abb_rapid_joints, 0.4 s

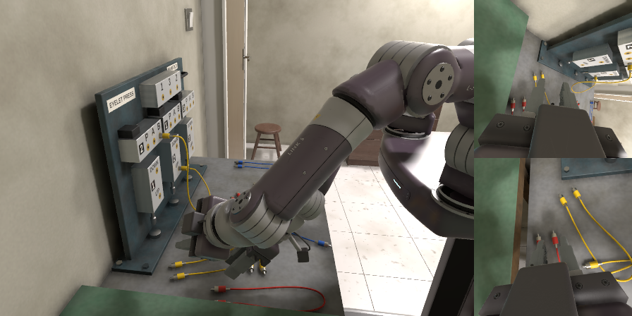R joints -52 62 21 52 -66 29 100, 518 241 76, 63 9 -77, 14 -99 -1, 26. L joints 31 28 48 58 -106 -51 111, 592 313 211, 64 -50 -59, 0 -76 64, 29. Torso joints 681. Base. Camera 430 777 592, 13 -90 -42, -99 -14 0
T_ROB_R: MoveAbsJ [-52.3,62.5,21.3,52.4,-66.1,29.1,100.4], vmax, fine, tool0;
T_ROB_R: g_MoveTo 26.4;
T_ROB_L: MoveAbsJ [30.9,27.5,48.5,58.4,-106.2,-51.5,111.3], vmax, fine, tool0;
T_ROB_L: g_MoveTo 29.5;
Set_torso [681.0];
Set_base [0.0,0.0,0.0];

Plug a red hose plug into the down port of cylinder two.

T_ROB_R: MoveAbsJ [-50.2,76.7,15.5,42.3,-63.7,27.7,94.9], vmax, fine, tool0;
T_ROB_L: MoveAbsJ [30.9,27.4,48.6,58.5,-106.2,-51.5,111.2], vmax, fine, tool0;
Set_base [0.0,-0.2,0.0];
